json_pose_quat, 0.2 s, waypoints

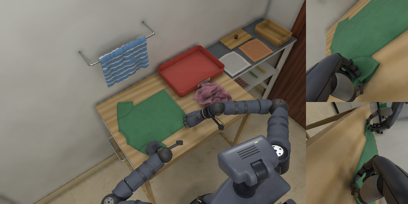R 529 -128 833, 57 0 -82, 0 100 0, 1, tips 15 35 122, 16 59 122, 7 43 72, -10 40 64, -21 40 58. L 472 128 835, 1 0 -100, -100 0 -1, 20, tips 16 -33 122, 21 -67 125, 4 -69 125, -12 -67 122, -28 -69 109. Base. Camera -40 369 2099, 52 -26 -81, -55 -83 -8
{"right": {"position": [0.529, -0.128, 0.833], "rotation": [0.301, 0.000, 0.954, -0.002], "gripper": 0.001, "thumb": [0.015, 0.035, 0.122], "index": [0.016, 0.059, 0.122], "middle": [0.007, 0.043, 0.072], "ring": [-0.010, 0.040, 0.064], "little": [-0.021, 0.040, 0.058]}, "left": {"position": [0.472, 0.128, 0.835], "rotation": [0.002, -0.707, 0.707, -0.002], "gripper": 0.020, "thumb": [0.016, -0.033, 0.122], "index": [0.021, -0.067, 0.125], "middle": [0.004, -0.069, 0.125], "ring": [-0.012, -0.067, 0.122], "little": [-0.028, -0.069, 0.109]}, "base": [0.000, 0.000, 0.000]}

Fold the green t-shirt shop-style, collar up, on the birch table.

{"right": {"position": [0.529, -0.126, 0.832], "rotation": [0.296, 0.005, 0.955, 0.002], "gripper": 0.000, "thumb": [0.019, 0.064, 0.108], "index": [0.021, 0.032, 0.109], "middle": [0.007, 0.043, 0.069], "ring": [-0.010, 0.040, 0.062], "little": [-0.021, 0.039, 0.056]}, "left": {"position": [0.474, 0.128, 0.833], "rotation": [0.000, -0.707, 0.707, 0.001], "gripper": 0.000, "thumb": [0.019, -0.060, 0.111], "index": [0.021, -0.051, 0.119], "middle": [0.004, -0.059, 0.122], "ring": [-0.012, -0.064, 0.122], "little": [-0.028, -0.067, 0.109]}}
